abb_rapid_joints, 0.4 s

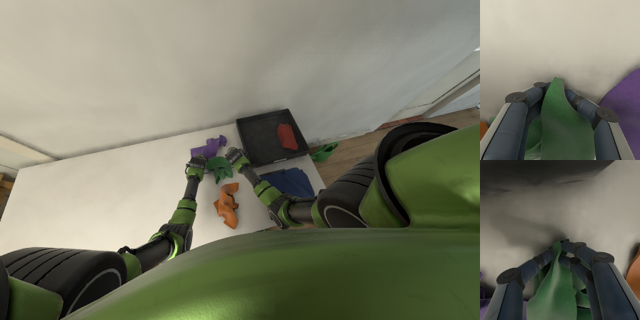R joints -20 3 77 -20 -44 -148, 517 -91 22, 0 0 -100, -100 3 0, 8, tips 0 -18 145, 12 11 147, -12 4 147. L joints -18 4 75 -15 -41 -156, 528 94 17, 0 0 -100, 100 -4 0, 7, tips 0 13 146, 12 -10 147, -12 -10 147. Torso joints 771. Base. Camera 92 -16 955, 42 -11 -90, -26 -97 0
T_ROB_R: MoveAbsJ [-19.9,2.9,77.4,-20.2,-43.8,-148.3], vmax, fine, tool0;
T_ROB_R: g_MoveTo 8.1;
T_ROB_R: Set_thumb [0.0,-18.0,145.3];
T_ROB_R: Set_index [11.5,10.7,147.3];
T_ROB_R: Set_middle [-11.5,3.6,146.9];
T_ROB_L: MoveAbsJ [-18.1,4.4,74.7,-15.2,-41.1,-156.2], vmax, fine, tool0;
T_ROB_L: g_MoveTo 6.6;
T_ROB_L: Set_thumb [0.0,13.3,145.5];
T_ROB_L: Set_index [11.5,-10.4,146.7];
T_ROB_L: Set_middle [-11.5,-10.4,146.8];
Set_torso [770.7];
Set_base [0.0,0.0,0.0];

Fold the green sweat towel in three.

T_ROB_R: MoveAbsJ [-19.9,3.1,76.8,-20.2,-43.7,-148.2], vmax, fine, tool0;
T_ROB_R: g_MoveTo 0.0;
T_ROB_R: Set_thumb [0.0,5.6,134.7];
T_ROB_R: Set_index [11.5,-9.2,138.3];
T_ROB_R: Set_middle [-11.5,-13.8,137.4];
T_ROB_L: MoveAbsJ [-18.0,4.5,74.3,-15.1,-41.1,-156.3], vmax, fine, tool0;
T_ROB_L: g_MoveTo 0.2;
T_ROB_L: Set_thumb [0.0,5.7,145.5];
T_ROB_L: Set_index [11.5,-2.6,146.8];
T_ROB_L: Set_middle [-11.5,-1.6,146.9];
